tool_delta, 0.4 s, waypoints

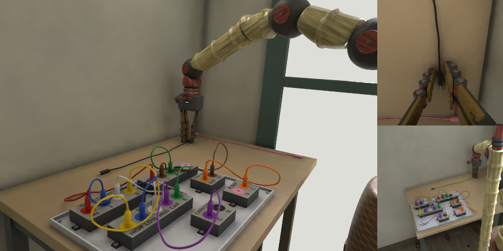R 17 296 1083, 0 100 0, -85 0 53, 19. Camera 316, 1 22 98, 100 -6 0

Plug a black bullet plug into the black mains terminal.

R500499504501500500481
